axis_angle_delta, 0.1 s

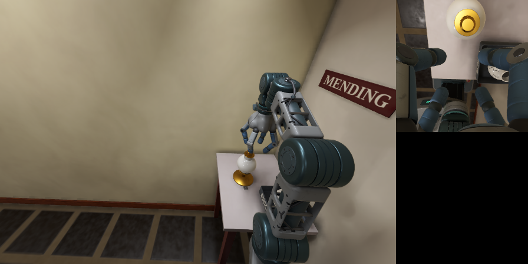R 530 -53 296, 0 0 -100, -66 -75 0, 65, tips 0 -42 158, 43 0 157, 0 42 157, -43 0 157. Base. Camera 28 169 694, 83 5 -56, 6 -100 0

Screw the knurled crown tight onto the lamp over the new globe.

done
